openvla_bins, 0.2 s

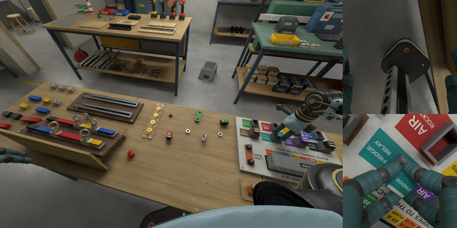R 498 95 594, 1 63 78, 86 -39 31, 0, tips 19 -5 129, 19 10 129, -19 10 129, -19 -6 129. L -461 168 339, 0 64 77, 51 -66 55, 112, tips 19 66 131, 19 -66 131, -19 -66 131, -19 66 131. Base. Head -16 50. Camera 1451, 0 -64 -77

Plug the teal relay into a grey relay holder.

127 126 126 128 128 128 0 129 116 135 128 147 142 128 146 142 128 110 142 128 128 128 128 128 128 255 128 128 128 128 128 128 128 128 128 128 128 128 128 128 128 128 128
